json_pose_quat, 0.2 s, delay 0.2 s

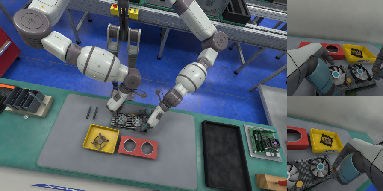R 626 94 82, 0 -1 -100, 73 -69 0, 0, tips 22 45 152, 24 73 155, 9 56 79. L 655 230 50, 1 -70 -72, -100 -1 0, 57, tips 21 -5 153, 22 -111 155, 9 -54 93. Camera 941 196 888, -49 4 -87, -13 98 12
{"right": {"position": [0.626, 0.094, 0.082], "rotation": [0.002, 0.919, 0.395, -0.002], "gripper": 0.000, "thumb": [0.022, 0.045, 0.152], "index": [0.024, 0.073, 0.155], "middle": [0.009, 0.056, 0.079]}, "left": {"position": [0.655, 0.230, 0.050], "rotation": [0.264, 0.660, -0.650, 0.268], "gripper": 0.057, "thumb": [0.021, -0.005, 0.153], "index": [0.022, -0.111, 0.155], "middle": [0.009, -0.054, 0.093]}}

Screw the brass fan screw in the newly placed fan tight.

{"right": {"position": [0.628, 0.090, 0.077], "thumb": [0.023, 0.057, 0.148], "index": [0.026, 0.060, 0.150]}, "left": {"index": [0.022, -0.110, 0.155]}}
